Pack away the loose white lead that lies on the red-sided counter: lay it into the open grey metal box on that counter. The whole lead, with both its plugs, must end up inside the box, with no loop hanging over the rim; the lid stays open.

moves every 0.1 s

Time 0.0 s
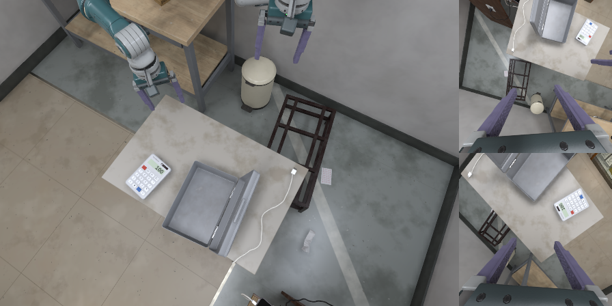C569 R450673355509599494403508476080e412613403 L525630360495600496401495509080e569591394

hold
R504499498499500500500 L503502501
R510497494498500500497 L507505502
R519494489495500499500 L514511504e517501503
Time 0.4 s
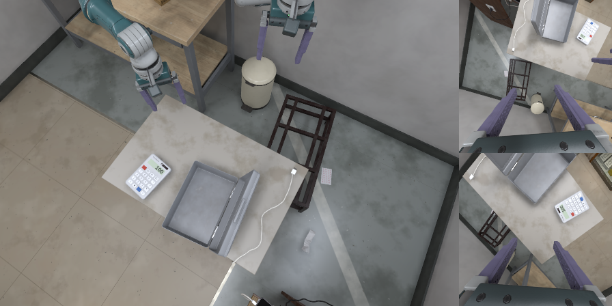C569 R452672354509599493403507476077e412615402 L526631360495600496401495509080e570592394

R527491484493501499500 L521516505e527499507
R536488479491501499500 L528521507e533498510
R542486475489501498495 L533525509e537503514
R546485473488500498500 L537528510e538510517
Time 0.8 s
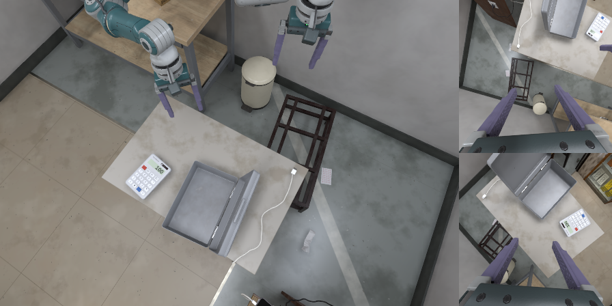C569 R466668345511597481403506477072e421622395 L537639363495600495401495509080e583592398

R546485473488500498497 L538530511
R546485473488501498500 L538530510
R546484473488501498497 L538530510
R546485473488501498500 L535527509
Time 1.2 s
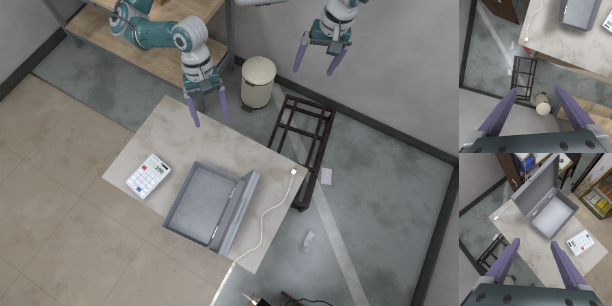C569 R485661334513593464403504477066e435627385 L553652367495600496401495509080e597599406

R545485474488501498497 L530523508
R545485474487501498500 L523518506
R546485473487500498500e533492484 L516512505
R545485473488500498500e533489485 L509506503
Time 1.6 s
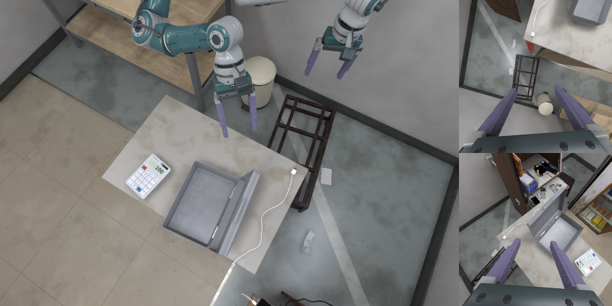C569 R506654322514584447403502477063e450626377 L563660370495600496401495509080e604603413

R545485473488501498495e533486486 L504503501
R546485473488501497500e534484488
R546485473488500497497e533478489
R546485473488500498500e534474491
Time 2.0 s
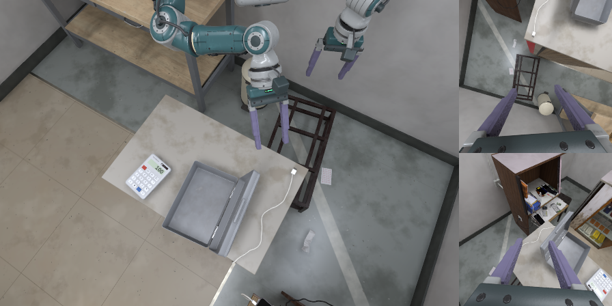C569 R525648311515574434402501478055e464619372 L564660370495600496401495509080e604603414

R545486473488501498500e537473495
R541488476490500498500e538473498
R535489479494500498500e537474503 L500499500
R526491483497500499500e532478506
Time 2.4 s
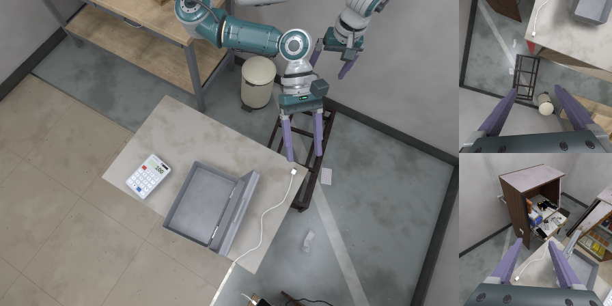C569 R541642301516565425402499479055e480607371 L564660370495600496401495509080e604603414

R519494488e527486508
R510498493e516493506
R504500497
hold
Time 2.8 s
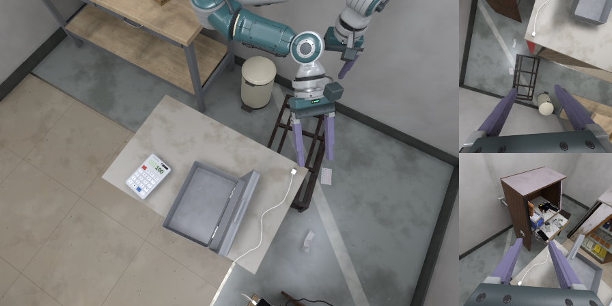C569 R545641299516564425402499478055e488603374 L564660370495600496401495509080e604603414

R500501500
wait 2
R500502500 L500502500
R500506500e498505500 L500506500e500503500
R500510500e499511500 L500510500e500508500
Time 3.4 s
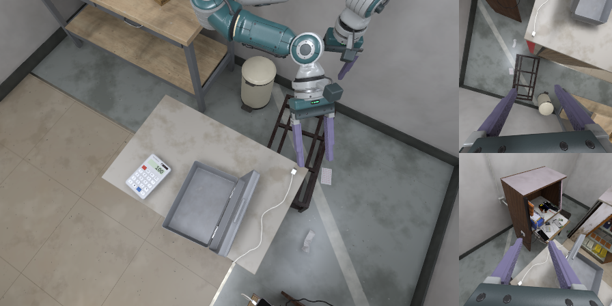C569 R545642299516564425402500478055e488604374 L564661370495600496401495509080e604603414

R499513500e499515499 L500513500e500514500
R500517500e500517500 L500516500e500518500
R500520500e500520500 L500520500e500521500
R501523500e500523500 L500523500e500523500
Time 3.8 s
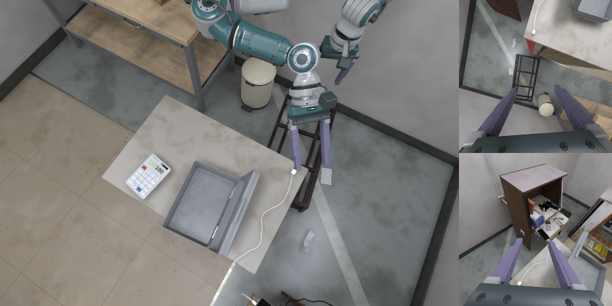C569 R545649299516564425402500478055e488611373 L564668370495600496401495509080e604610414

R500527500e500525500 L500527500e500525500
R500530500e500527500 L500530500e500526500
R500528500e500526500 L500528500e500526500
R500525500e500525500 L500525500e500525500
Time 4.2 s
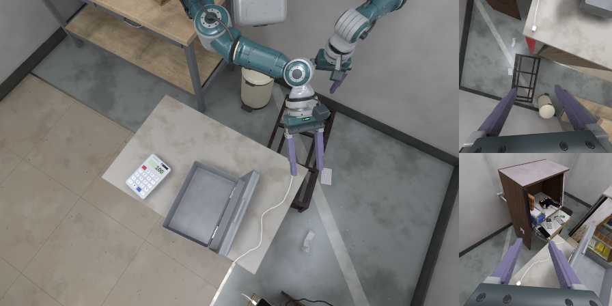C569 R545661299516564425402500478055e489621374 L564679370495600496401495509080e604621414

R500523500e499524500 L500523500e500524500
R500524500e499524500 L500524500e500524500
R500524500e499524500 L500524500e500524500
R500523500e500524500 L500524500e500524500
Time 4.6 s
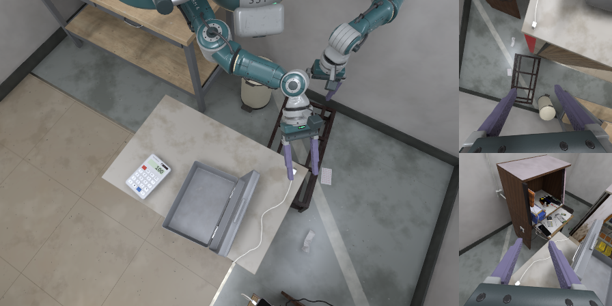C569 R545671299516564425402500478055e488631374 L564689370495600496401495509080e604631414

R500523500e500524500 L500524500e500524500
R500524500e500524500 L500524500e500524500
R500524500e500524500 L500524500e500524500
R500524500e500524500 L500524500e500524500
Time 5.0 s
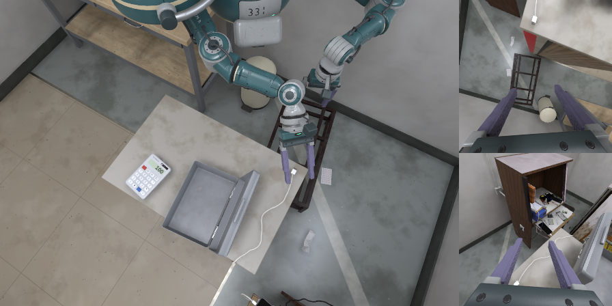C569 R545679299516564425402500478055e488641374 L564698370495600496401495509080e604641414

R500523500e499524500 L500523500e500524500
R500523500e499524500 L500523500e500523500
R500523500e500524500 L500523500e500523500
R500525500e500524500 L500524500e500524500
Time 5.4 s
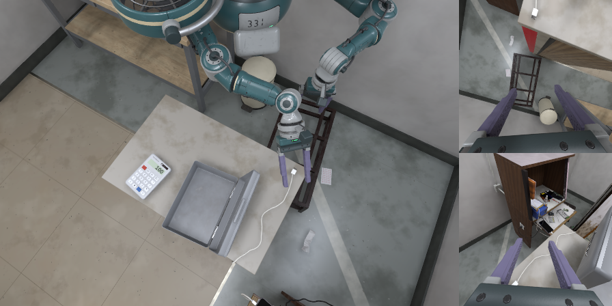C569 R545690299516564425402500478055e488651374 L564709370495600496401495509080e604651414

R500525500e500524500 L500524500e500524500
R500524500e500523500 L500524500e500524500
R500523500e500523500 L500523500e500523500
R500522500e500523500 L500523500e500523500
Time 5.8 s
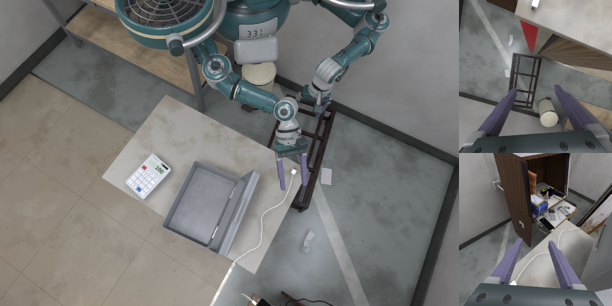C569 R545699299516564425402499478055e488661374 L564718370495600496401495509080e604661414

R500522500e499523500 L500522500e500523500
R500523500e500523500 L500523500e500524500
R500524500e500524500 L500524500e500524500
R500523500e500523500 L500523500e500523500
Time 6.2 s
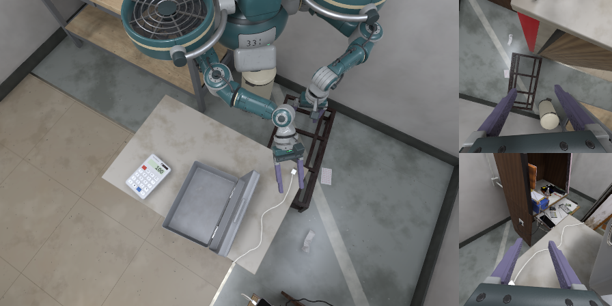C569 R545710299516564425402500478055e488671374 L564729370495600496401495509080e604670414

R500524500e500523500 L500523500e500523500
R500523500e500523500 L500523500e500523500
R500523500e500523500 L500523500e500523500
R500522500e500523500 L500522500e500523500
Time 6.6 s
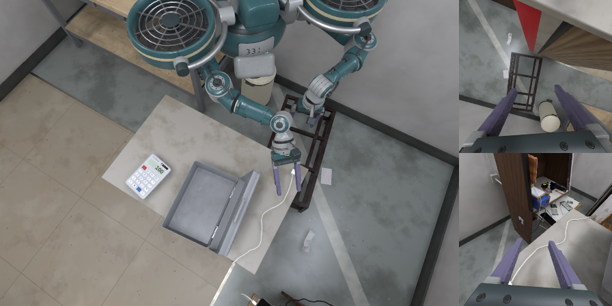C569 R545719299516564425402500478055e488680374 L564738370495600496401495509080e604680414

R500521500e499522500 L500521500e500522500
R500518500e499520499 L500518500e500520500
R500514500e499517499 L500514500e500517500
R500510500e500512500 L500510500e500512500
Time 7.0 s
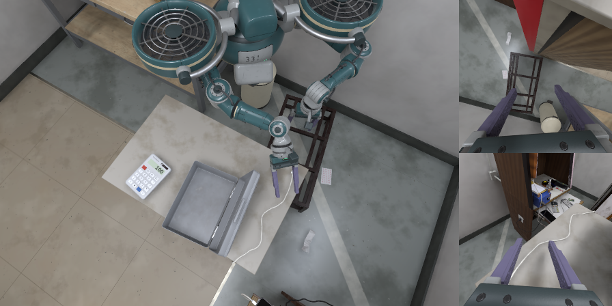C569 R545727299516564425402499478055e488689373 L564746370495600496401495509080e604688414

R500506500 L500506500
hold
hold
hold
R500501500500500500488
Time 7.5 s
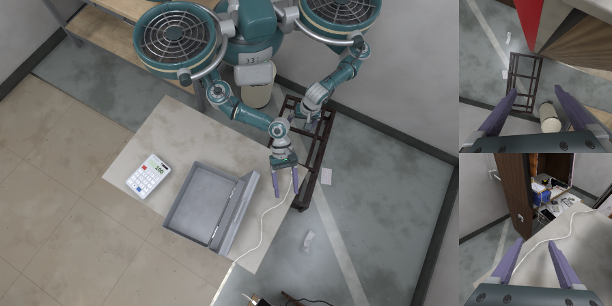C569 R545728299516564425402500478055e488690373 L564747370495600496401495509080e604690414

R500503500
R500506500
R500507500
R500506500
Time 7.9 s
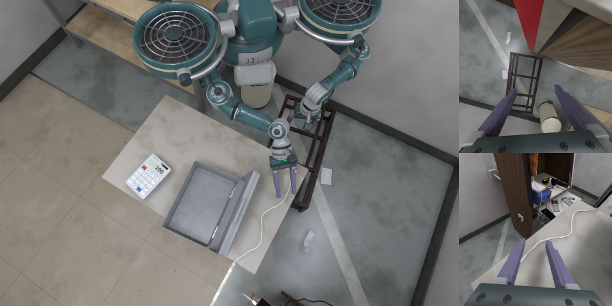C569 R545730299516564425402500478043e488691374 L564747370495600496401495509080e604690414

R500506500
R500506500e501498499
R500507500
R500506500
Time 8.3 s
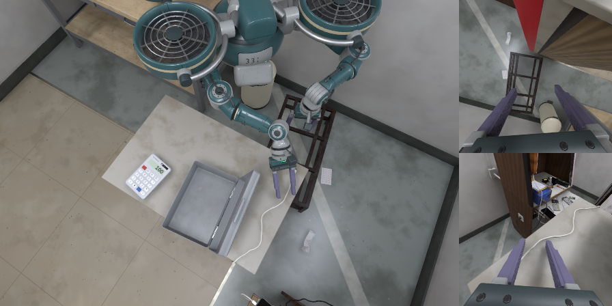C569 R545732299516564425402499478043e489691374 L564747370495600496401495509080e604690414

R500507500
R500506500
R500506500
R500500500 L500500500
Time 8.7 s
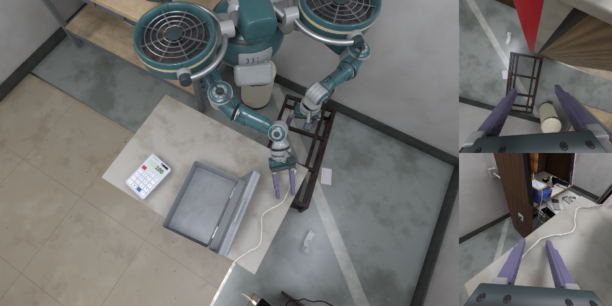C569 R545734299516564425402500478043e489692374 L563747370495600496401495509080e604690414

hold
hold
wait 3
R500500500500500500460
R500500500500500500460
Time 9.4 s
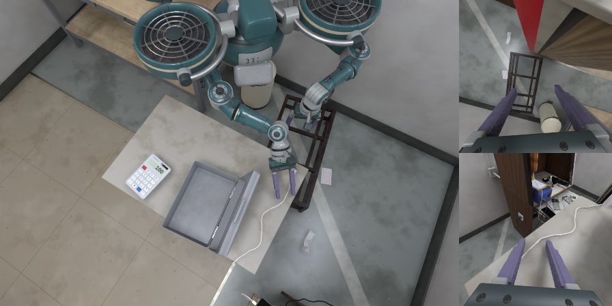C569 R545734299516564425402500478043e489692374 L564747370495600496401495509080e604690414

R500500500500500500460
R500500500500500500460
R500500500500500500468
hold
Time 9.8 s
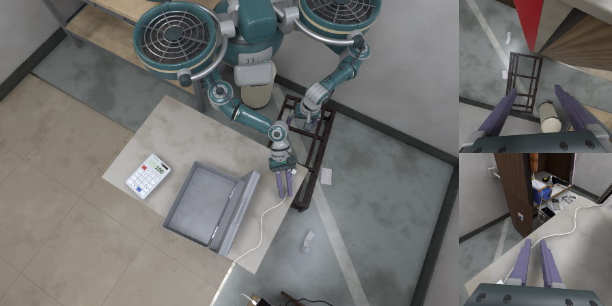C569 R545734299516564425402500478015e489692374 L564747370495600496401495509080e604690414

hold
hold
hold
hold
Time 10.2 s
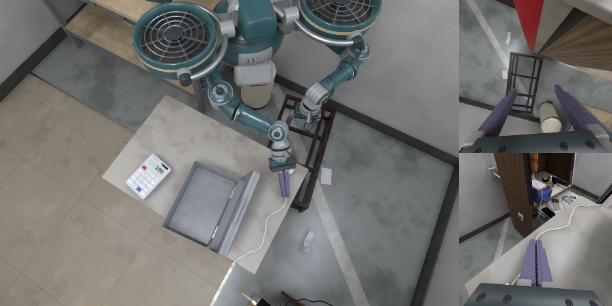C569 R545734299516564425402500478002e489692374 L564747370495600496401495509080e604690414

hold
hold
hold
hold
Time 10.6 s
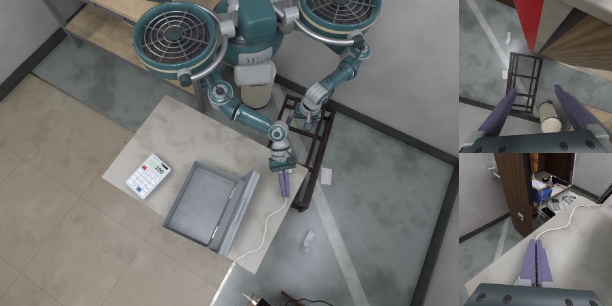C569 R545734299516564425402500478002e489692374 L564747370495600496401495509080e604690414

hold
hold
hold
hold
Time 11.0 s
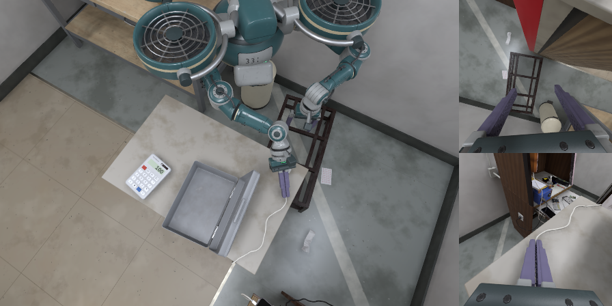C569 R545734299516564425402500478002e489692374 L564747370495600496401495509080e604690414

R499496500499498498500
R499491500498495497500
R499485501497491495500
R499480502496488493500
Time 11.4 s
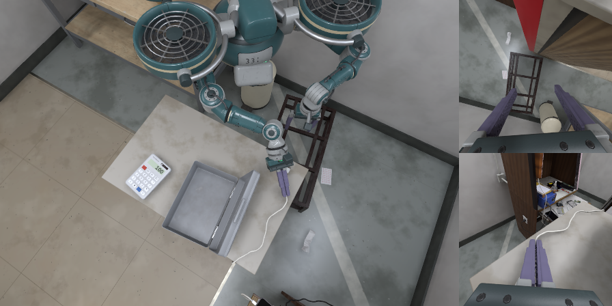C569 R545731299524562425404503472002e482691371 L564747370495600496401495509080e604690414

R497477504495486491500
R496475506496485490500
R495475508497485490500
R494476509498485490500
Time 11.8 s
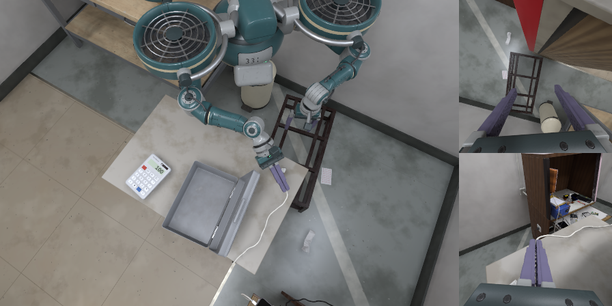C569 R543720302549552430414514451002e465691368 L564747370495600496401495509080e604690414

R495481509498488492500
R496485507499491494500
R498492504500495496500
hold
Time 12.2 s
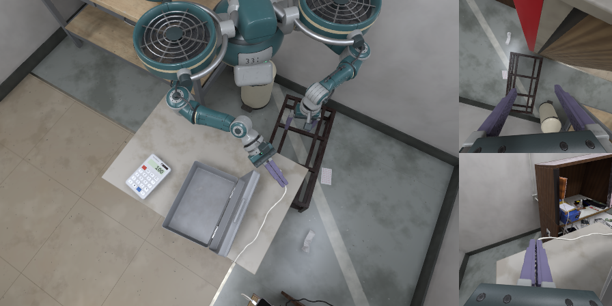C569 R541714304560547435422520441002e456690368 L564747370495600496401495509080e604690414

hold
hold
R500500500
hold
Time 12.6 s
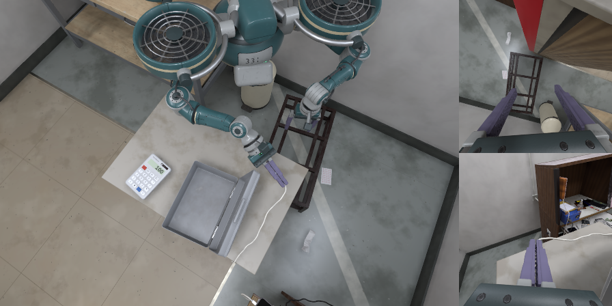C569 R541714304560547435422520441002e456691368 L564747370495600496401495509080e604690414

hold
hold
R500498500 L500498500
R500495500e499493500 L500495500e500495500
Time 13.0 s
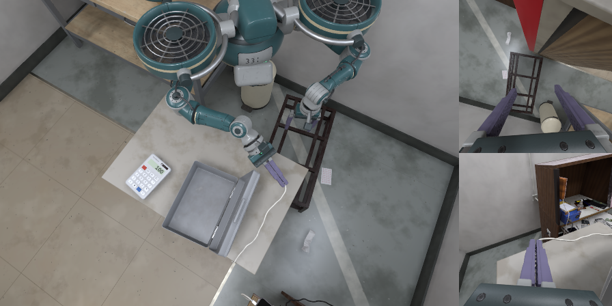C569 R541714304560547435422520441002e456690368 L564747370495600496401495509080e604690414

R500492500e499489500 L500492500e500491500
R500489500e500487500 L500489500e500488500
R500486500e500486500 L500486500e500486500
R500482500e500483500 L500482500e500482500
